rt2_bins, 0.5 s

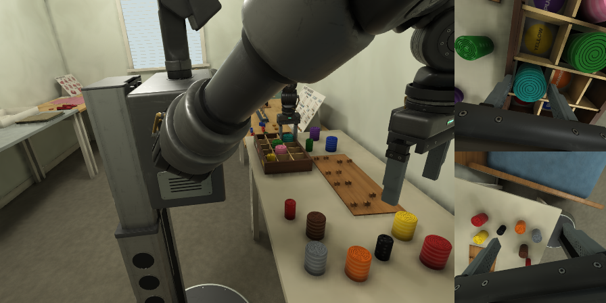R 420 -360 343, 0 0 -100, -90 -43 0, 110. L 516 547 77, 0 0 -100, -100 6 0, 62. Base. Camera 110 -680 571, 6 91 -41, 99 -10 -7

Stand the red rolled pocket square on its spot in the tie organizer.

0 128 128 128 128 128 128 0 116 87 165 128 127 128 112 128 128 128
